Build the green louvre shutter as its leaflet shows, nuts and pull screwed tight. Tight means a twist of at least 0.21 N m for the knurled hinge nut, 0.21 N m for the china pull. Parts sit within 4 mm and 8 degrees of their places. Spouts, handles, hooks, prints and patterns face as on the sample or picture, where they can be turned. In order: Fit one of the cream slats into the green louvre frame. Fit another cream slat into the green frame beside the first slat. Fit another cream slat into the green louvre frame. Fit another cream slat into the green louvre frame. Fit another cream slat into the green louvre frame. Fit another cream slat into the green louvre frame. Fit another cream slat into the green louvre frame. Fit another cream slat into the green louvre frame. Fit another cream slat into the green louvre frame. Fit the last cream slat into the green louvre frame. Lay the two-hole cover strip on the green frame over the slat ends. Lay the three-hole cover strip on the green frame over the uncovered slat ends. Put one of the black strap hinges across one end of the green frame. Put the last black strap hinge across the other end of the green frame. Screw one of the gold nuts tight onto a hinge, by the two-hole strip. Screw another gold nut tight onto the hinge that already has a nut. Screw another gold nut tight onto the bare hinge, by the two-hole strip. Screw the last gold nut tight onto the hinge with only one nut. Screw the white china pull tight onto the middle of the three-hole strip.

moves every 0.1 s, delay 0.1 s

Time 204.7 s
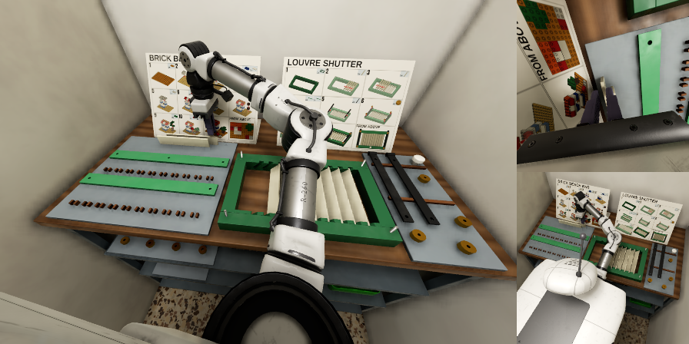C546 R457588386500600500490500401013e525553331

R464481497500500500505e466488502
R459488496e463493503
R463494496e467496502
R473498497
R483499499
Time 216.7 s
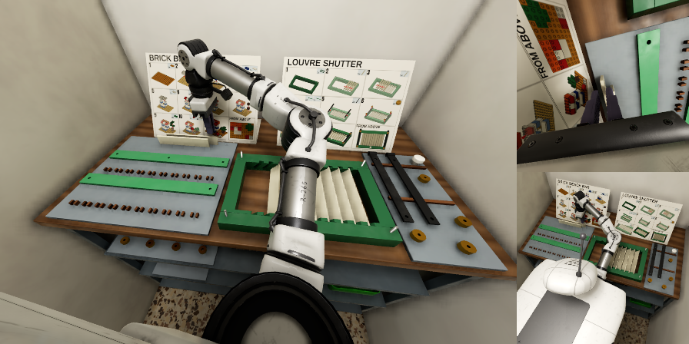C546 R457588386500600500491500400013e526554331

R463481496500500500505e465487502
R459488495e463491502
R463494496
R473498498
R483499499
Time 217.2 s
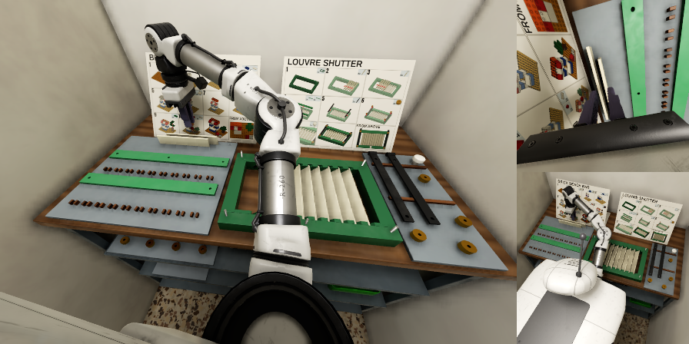C546 R440581384500600500491500400018e511549332

R493500499500501500500
hold
R500500500
hold
hold
R505503501500500500495
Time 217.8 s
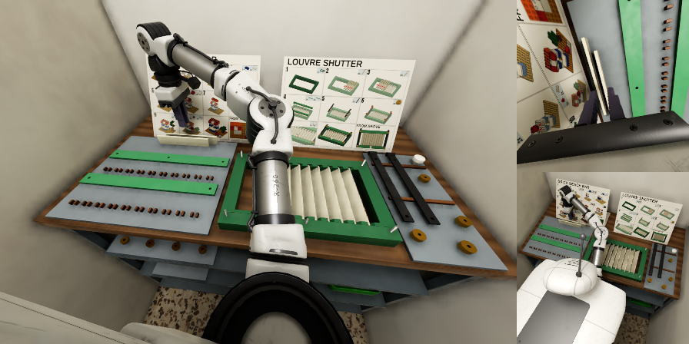C546 R437581383500600500490500401018e507549332

R511505501
R521509502
R528511503
R533514504e532505498
R532514503
